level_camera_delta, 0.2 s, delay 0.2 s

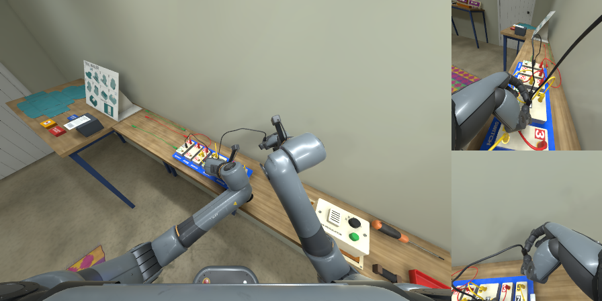R 140 392 391, -55 70 47, 75 16 64, 0, tips 17 36 107, 25 57 109, 6 45 64, -14 43 57. L -34 548 425, 21 70 69, 98 -14 -15, 0, tips 15 -36 108, 25 -56 109, 6 -46 63, -14 -43 56. Base. Head 0 48. Camera 622, 0 74 67, 100 0 0

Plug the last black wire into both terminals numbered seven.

R500500500t503511495i499487492m500500500r500499500 L500506499500500500501t504486493i499513492m500500500r500501500 B500500500
